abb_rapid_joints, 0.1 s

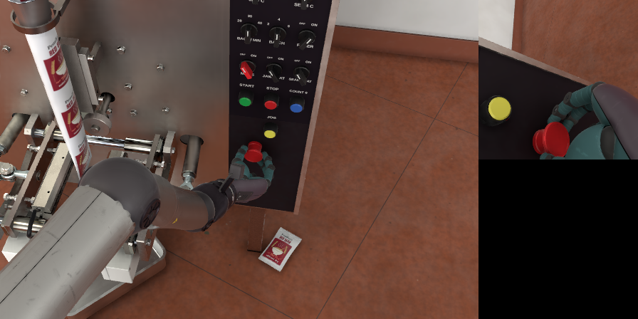R joints 20 94 3 55 16 -35 97, 770 -253 514, 98 10 -16, 1 -86 -50, 30, tips 15 24 124, 25 69 125, 5 70 125, -10 41 58, -21 40 52. Torso joints 503. Camera 26 -315 1483, 60 7 -80, 15 -99 2
MoveAbsJ [20.4,94.2,3.5,54.8,16.2,-34.8,97.0], vmax, fine, tool0;
g_MoveTo 30.2;
Set_thumb [15.5,24.2,124.1];
Set_index [24.6,69.0,125.3];
Set_middle [4.9,69.9,124.9];
Set_ring [-9.8,40.6,57.7];
Set_little [-21.2,39.9,52.4];
Set_torso [502.9];

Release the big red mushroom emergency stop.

MoveAbsJ [20.3,94.3,3.4,54.6,16.8,-34.9,96.6], vmax, fine, tool0;
g_MoveTo 17.4;
Set_thumb [15.5,29.1,123.2];
Set_index [24.1,66.5,124.8];
Set_middle [5.0,67.9,124.4];
Set_ring [-9.9,40.7,57.5];
Set_little [-20.9,40.2,51.9];
